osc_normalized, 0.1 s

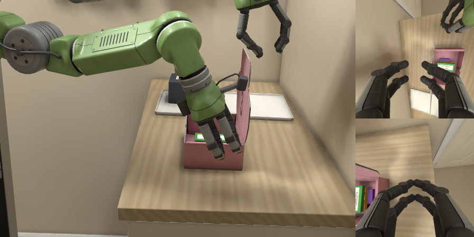R 574 -294 102, 44 8 -90, -2 -99 -10, 0, tips 18 -8 146, 18 5 146, -18 6 146, -18 -7 146. L 654 -164 287, 30 -1 -95, -95 6 -30, 26, tips 18 21 146, 18 -21 147, -18 -21 147, -18 21 147. Base. Camera 512 -1185 481, -4 94 -34, 100 5 3

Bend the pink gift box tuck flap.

[-0.008, 0.014, 0.009, -0.005, -0.003, 0.000, 1.00, 0.000, 0.000, 0.000, 0.000, 0.000, 0.000, 0.000, 0.000, 0.000, 0.000, 0.000, 0.000, -0.009, 0.017, 0.008, -0.004, -0.002, 0.000, 0.59, 0.000, 0.000, 0.000, 0.000, 0.000, 0.000, 0.000, 0.000, 0.000, 0.000, 0.000, 0.000, -0.085, 0.109, 0.029]
